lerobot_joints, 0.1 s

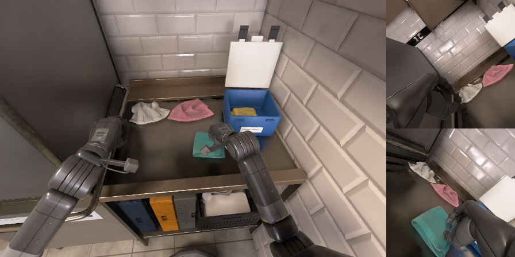R joints 14 9 -16 114 4 -71 10, 501 -135 946, 28 3 -96, 94 17 28, 18, tips 15 31 124, 21 63 126, 4 63 125, -13 64 122, -27 65 109. L joints 13 34 -24 137 -3 -66 40, 462 179 1072, 62 -5 -79, -78 7 -62, 18, tips 15 -30 124, 21 -63 125, 4 -64 125, -12 -64 122, -28 -66 109. Torso joints 382. Base. Head -6 46. Camera 71 -7 1476, 69 -7 -72, -10 -100 0
{"right_j1.pos": 13.8, "right_j2.pos": 9.2, "right_j3.pos": -16.2, "right_j4.pos": 113.5, "right_j5.pos": 4.1, "right_j6.pos": -71.3, "right_j7.pos": 10.3, "right_grip.pos": 18, "right_thumb_x.pos": 15.2, "right_thumb_y.pos": 30.6, "right_thumb_z.pos": 124.3, "right_index_x.pos": 21.1, "right_index_y.pos": 63.0, "right_index_z.pos": 125.7, "right_middle_x.pos": 3.8, "right_middle_y.pos": 63.3, "right_middle_z.pos": 125.1, "right_ring_x.pos": -12.6, "right_ring_y.pos": 63.9, "right_ring_z.pos": 121.8, "right_little_x.pos": -27.2, "right_little_y.pos": 65.4, "right_little_z.pos": 109.0, "left_j1.pos": 13.1, "left_j2.pos": 34.4, "left_j3.pos": -24.0, "left_j4.pos": 136.5, "left_j5.pos": -3.4, "left_j6.pos": -66.4, "left_j7.pos": 40.4, "left_grip.pos": 19, "left_thumb_x.pos": 15.2, "left_thumb_y.pos": -30.4, "left_thumb_z.pos": 124.2, "left_index_x.pos": 20.8, "left_index_y.pos": -63.2, "left_index_z.pos": 125.0, "left_middle_x.pos": 4.3, "left_middle_y.pos": -63.5, "left_middle_z.pos": 125.1, "left_ring_x.pos": -12.4, "left_ring_y.pos": -64.0, "left_ring_z.pos": 121.7, "left_little_x.pos": -27.9, "left_little_y.pos": -65.6, "left_little_z.pos": 109.4, "t1.pos": 382.5, "forward.pos": 0.0, "left.pos": 0.0, "turn_left.pos": 0.0, "pan.pos": -5.6, "tilt.pos": 45.7}

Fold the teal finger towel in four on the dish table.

{"right_j1.pos": 14.3, "right_j2.pos": 7.2, "right_j3.pos": -20.4, "right_j4.pos": 112.8, "right_j5.pos": -6.9, "right_j6.pos": -74.2, "right_j7.pos": 21.5, "right_grip.pos": 19, "right_thumb_x.pos": 15.4, "right_thumb_y.pos": 30.7, "right_thumb_z.pos": 124.3, "right_index_x.pos": 21.1, "right_index_y.pos": 63.5, "right_index_z.pos": 125.0, "right_middle_x.pos": 3.7, "right_middle_y.pos": 62.9, "right_middle_z.pos": 125.2, "right_ring_x.pos": -12.6, "right_ring_y.pos": 64.0, "right_ring_z.pos": 121.8, "right_little_x.pos": -27.3, "right_little_y.pos": 65.4, "right_little_z.pos": 109.0, "left_j1.pos": 13.1, "left_j2.pos": 34.4, "left_j3.pos": -24.0, "left_j4.pos": 136.5, "left_j5.pos": -3.3, "left_j6.pos": -66.4, "left_j7.pos": 40.4, "left_grip.pos": 19, "left_thumb_x.pos": 15.1, "left_thumb_y.pos": -30.2, "left_thumb_z.pos": 123.8, "left_index_x.pos": 20.9, "left_index_y.pos": -63.2, "left_index_z.pos": 125.0, "left_middle_x.pos": 4.3, "left_middle_y.pos": -63.3, "left_middle_z.pos": 125.0, "left_ring_x.pos": -12.6, "left_ring_y.pos": -64.3, "left_ring_z.pos": 121.9, "left_little_x.pos": -27.8, "left_little_y.pos": -65.7, "left_little_z.pos": 109.4, "t1.pos": 382.5, "forward.pos": 0.0, "left.pos": -0.2, "turn_left.pos": 0.0, "pan.pos": -5.6, "tilt.pos": 45.8}
